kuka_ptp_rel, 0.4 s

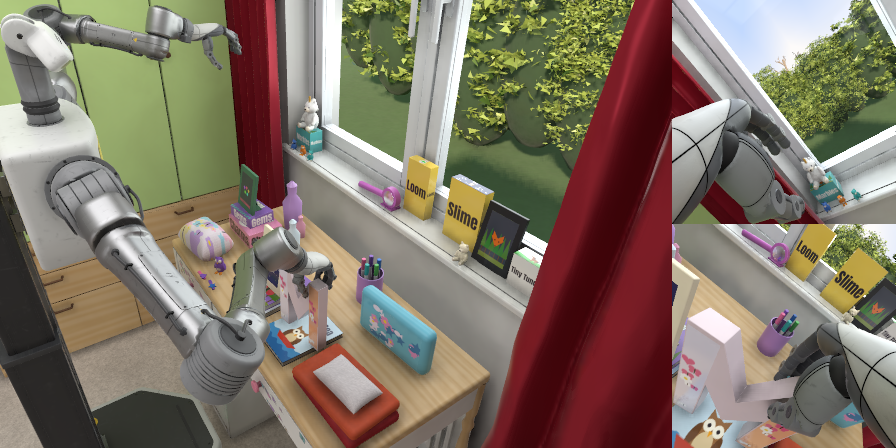R joints 14 72 -44 135 21 -58 65, 503 -301 32, 5 6 -100, 99 15 6, 24, tips 15 30 134, 24 70 136, 6 70 135, -11 69 131. L joints 113 101 -102 133 43 -57 83, 619 379 447, 49 7 -87, -86 -12 -50, 60, tips 12 -13 134, 25 -88 135, 7 -89 135, -11 -89 132. Torso joints 803. Camera -7 -1109 838, 49 68 -54, 82 -57 3

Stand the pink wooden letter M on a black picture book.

R: PTP_REL {A1 -0.03, A2 0.02, A3 0.02, A4 0.06, A5 -0.04, A6 -0.02, A7 0.02}
R: GRIP(26.0)
R: SET_thumb({thumb_x -4.7, thumb_y -41.0, thumb_z 17.8})
R: SET_index({index_x 1.6, index_y 25.2, index_z 9.3})
R: SET_middle({middle_x -0.4, middle_y 10.9, middle_z 4.0})
R: SET_ring({ring_x -0.2, ring_y 6.9, ring_z 1.8})
L: PTP_REL {A1 0.03, A2 0.07, A3 0.02, A4 0.06, A5 0.02, A6 -0.02, A7 -0.02}
L: GRIP(59.8)
